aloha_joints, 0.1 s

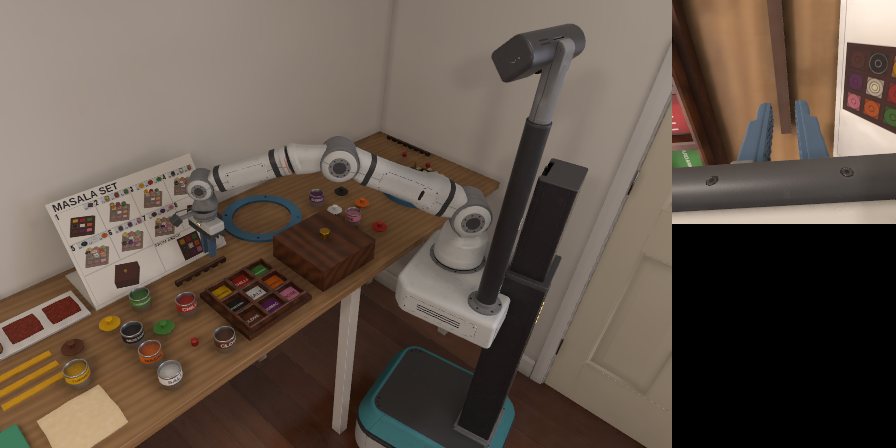R joints -34 62 47 0 71 -45, 665 415 924, 0 1 -100, 98 -19 0, 19. Torso joints 509. Base. Camera -234 1211 1859, 42 -70 -58, -84 -54 5
[-0.600, 1.082, 0.825, 0.004, 1.231, -0.785, 0.17, 0.509, 0.000, 0.000, 0.000]

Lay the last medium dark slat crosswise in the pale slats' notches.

[-0.601, 1.089, 0.821, 0.004, 1.229, -0.784, 0.17, 0.509, 0.000, 0.000, 0.000]
